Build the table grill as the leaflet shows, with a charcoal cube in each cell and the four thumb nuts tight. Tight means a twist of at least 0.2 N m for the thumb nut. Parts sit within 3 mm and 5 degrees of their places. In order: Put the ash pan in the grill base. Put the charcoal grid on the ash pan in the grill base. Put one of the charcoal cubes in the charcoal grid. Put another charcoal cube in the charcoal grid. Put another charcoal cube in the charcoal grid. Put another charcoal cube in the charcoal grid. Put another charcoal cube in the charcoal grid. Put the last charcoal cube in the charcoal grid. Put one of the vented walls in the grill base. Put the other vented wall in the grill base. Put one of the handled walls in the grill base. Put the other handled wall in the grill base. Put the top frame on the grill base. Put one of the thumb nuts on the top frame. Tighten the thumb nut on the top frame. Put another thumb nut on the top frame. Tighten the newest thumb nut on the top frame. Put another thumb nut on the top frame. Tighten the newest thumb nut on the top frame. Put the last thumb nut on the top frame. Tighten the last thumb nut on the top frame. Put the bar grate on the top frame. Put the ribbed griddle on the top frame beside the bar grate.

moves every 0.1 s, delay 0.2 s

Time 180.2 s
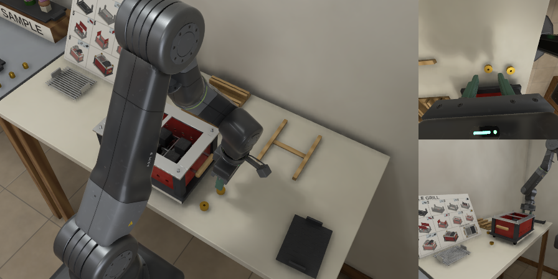C551 R515733399488599508446500416044e485592374

R496524502
R497522501
R497518500
R498513500
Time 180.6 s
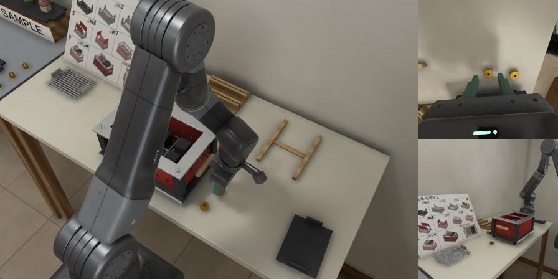C551 R513742400488599507446500416044e489598382

R498509500
hold
hold
hold
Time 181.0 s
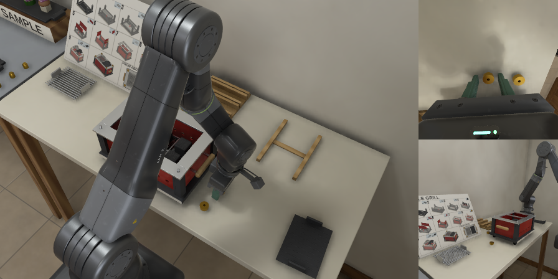C551 R513747401488599508446500416044e491601385

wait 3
R499500499500500500460
R499500499500500500460
R500499499500500500460
R500499500
R499499500500500499468
R499500499
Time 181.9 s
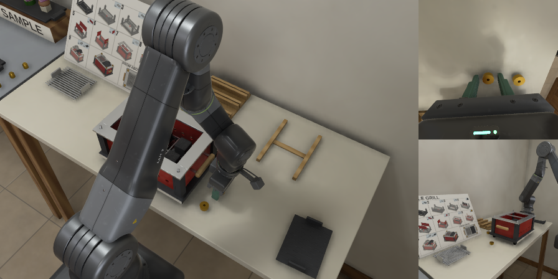C551 R513747401488599508446500416025e491601385

R500493499
R502482498
R503468497
R503456496500499500500
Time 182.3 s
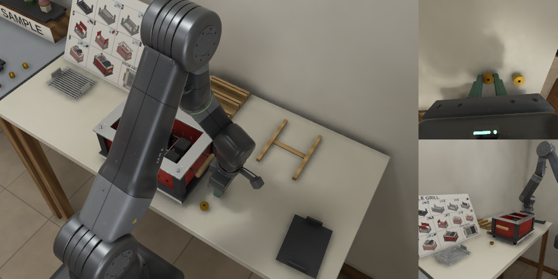C551 R513746401488599507446500416024e491600384

R501450502500491501500
R497449512500479501500
R493452522500466500500
R490455528500456500500
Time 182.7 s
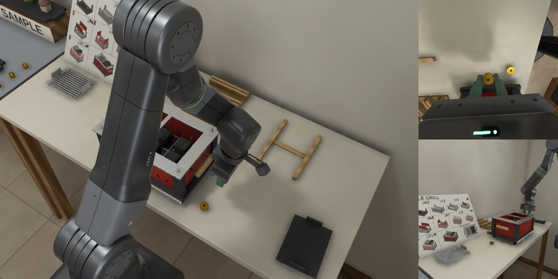C551 R514726401487599507455500411024e479588369

R489461531500451500500
R490469533500450500500
R491478531500452501500
R492485529500455501500
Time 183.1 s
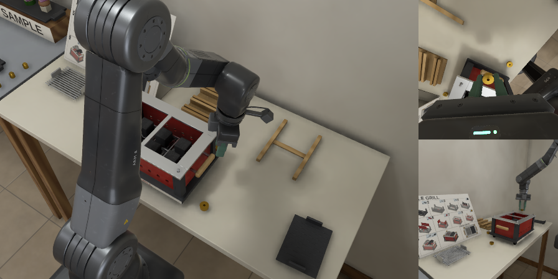C551 R510707414487599497520500402024e471585368

R493495524501461500500
R494506518501471500500
R496512511500482500500
R499513504500492500500
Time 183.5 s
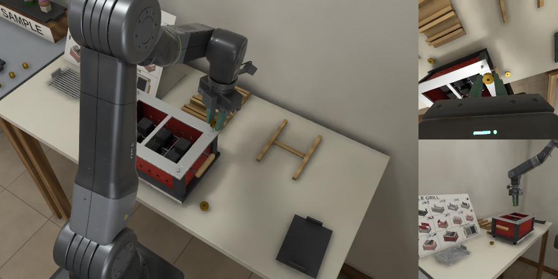C551 R507703425491599489574500432024e469588375

R499509500
R499504499
hold
R500499499500500500500
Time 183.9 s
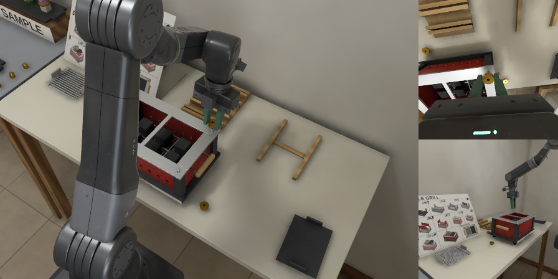C551 R506708428492599488581500441024e470589378

hold
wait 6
R499501498
R500503498
R500504498
